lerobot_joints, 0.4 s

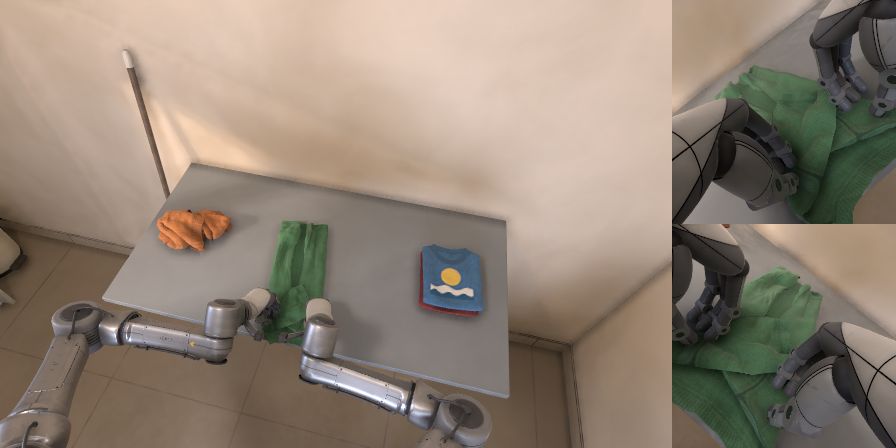R joints 53 50 -71 123 28 -72 80, 598 -92 20, 2 10 -100, 98 19 4, 18, tips 16 34 134, 25 68 136, 6 68 135, -11 68 131. L joints 54 40 -71 121 25 -79 82, 592 29 18, 2 -10 -99, -98 19 -4, 6, tips 17 -41 133, 24 -64 134, 6 -65 134, -11 -62 131. Torso joints 704. Base. Camera 133 -256 1104, 60 13 -79, 22 -97 1
{"right_j1.pos": 53.4, "right_j2.pos": 49.6, "right_j3.pos": -70.9, "right_j4.pos": 123.5, "right_j5.pos": 27.9, "right_j6.pos": -72.1, "right_j7.pos": 80.1, "right_grip.pos": 17, "right_thumb_x.pos": 15.8, "right_thumb_y.pos": 33.8, "right_thumb_z.pos": 134.3, "right_index_x.pos": 24.8, "right_index_y.pos": 67.6, "right_index_z.pos": 135.8, "right_middle_x.pos": 6.5, "right_middle_y.pos": 67.6, "right_middle_z.pos": 135.1, "right_ring_x.pos": -11.2, "right_ring_y.pos": 67.7, "right_ring_z.pos": 131.3, "left_j1.pos": 54.5, "left_j2.pos": 40.0, "left_j3.pos": -71.1, "left_j4.pos": 120.9, "left_j5.pos": 25.2, "left_j6.pos": -78.8, "left_j7.pos": 82.1, "left_grip.pos": 6, "left_thumb_x.pos": 17.2, "left_thumb_y.pos": -41.5, "left_thumb_z.pos": 132.7, "left_index_x.pos": 24.3, "left_index_y.pos": -63.5, "left_index_z.pos": 134.5, "left_middle_x.pos": 6.3, "left_middle_y.pos": -64.7, "left_middle_z.pos": 134.2, "left_ring_x.pos": -11.1, "left_ring_y.pos": -61.7, "left_ring_z.pos": 131.2, "t1.pos": 704.5, "forward.pos": 0.0, "left.pos": 0.0, "turn_left.pos": 0.0}

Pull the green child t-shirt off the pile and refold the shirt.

{"right_j1.pos": 53.3, "right_j2.pos": 49.5, "right_j3.pos": -71.0, "right_j4.pos": 123.3, "right_j5.pos": 27.8, "right_j6.pos": -72.1, "right_j7.pos": 80.1, "right_grip.pos": 19, "right_thumb_x.pos": 15.8, "right_thumb_y.pos": 31.6, "right_thumb_z.pos": 134.4, "right_index_x.pos": 24.8, "right_index_y.pos": 66.6, "right_index_z.pos": 134.8, "right_middle_x.pos": 6.5, "right_middle_y.pos": 68.1, "right_middle_z.pos": 135.3, "right_ring_x.pos": -11.5, "right_ring_y.pos": 68.0, "right_ring_z.pos": 131.2, "left_j1.pos": 54.4, "left_j2.pos": 39.9, "left_j3.pos": -71.2, "left_j4.pos": 120.6, "left_j5.pos": 25.6, "left_j6.pos": -78.6, "left_j7.pos": 81.9, "left_grip.pos": 12, "left_thumb_x.pos": 15.9, "left_thumb_y.pos": -36.0, "left_thumb_z.pos": 134.1, "left_index_x.pos": 25.2, "left_index_y.pos": -65.4, "left_index_z.pos": 135.0, "left_middle_x.pos": 6.3, "left_middle_y.pos": -64.5, "left_middle_z.pos": 134.7, "left_ring_x.pos": -11.1, "left_ring_y.pos": -59.7, "left_ring_z.pos": 131.2, "t1.pos": 704.1, "forward.pos": -0.2, "left.pos": 0.0, "turn_left.pos": 0.0}
